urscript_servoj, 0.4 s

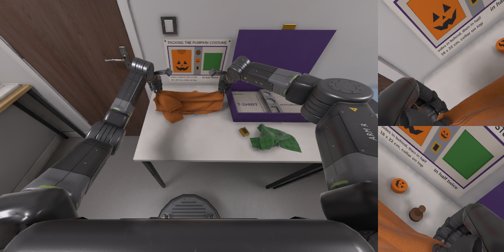R joints 89 28 -98 64 -114 53 -134, 672 -188 957, -1 0 -100, 100 0 -1, 0, tips 17 46 122, 21 59 126, 3 53 125, -13 49 122, -28 51 110. L joints 58 11 -28 62 20 -77 20, 676 171 956, 0 0 -100, -100 0 0, 0, tips 16 -47 121, 22 -59 126, 5 -55 124, -12 -51 122, -28 -53 109. Torso joints 336. Base. Head 0 52. Camera 76 -1 1420, 60 0 -80, 0 -100 0
servoj([1.5467, 0.4927, -1.7157, 1.1167, -1.9826, 0.9170, -2.3337]) # right
rq_move(255) # right
set_thumb([0.017, 0.046, 0.122]) # right
set_index([0.021, 0.059, 0.126]) # right
set_middle([0.003, 0.053, 0.125]) # right
set_ring([-0.013, 0.049, 0.122]) # right
set_little([-0.028, 0.051, 0.110]) # right
servoj([1.0178, 0.1938, -0.4964, 1.0848, 0.3420, -1.3374, 0.3426]) # left
rq_move(255) # left
set_thumb([0.016, -0.047, 0.121]) # left
set_index([0.022, -0.059, 0.126]) # left
set_middle([0.005, -0.055, 0.124]) # left
set_ring([-0.012, -0.051, 0.122]) # left
set_little([-0.028, -0.053, 0.109]) # left
set_torso([0.336])
set_base([0.000, 0.000, 0.0000])
set_head([-0.0013, 0.9059])

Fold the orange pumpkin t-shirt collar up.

servoj([1.5604, 0.5043, -1.7134, 1.1396, -1.9806, 0.9326, -2.3277]) # right
set_thumb([0.022, 0.080, 0.099]) # right
set_index([0.019, 0.032, 0.113]) # right
set_middle([0.005, 0.043, 0.119]) # right
servoj([1.0217, 0.1986, -0.4931, 1.1084, 0.3448, -1.3622, 0.3448]) # left
set_thumb([0.021, -0.079, 0.100]) # left
set_index([0.019, -0.033, 0.114]) # left
set_middle([0.005, -0.045, 0.119]) # left
set_base([0.000, 0.000, 0.0001])
set_head([0.0006, 0.9061])
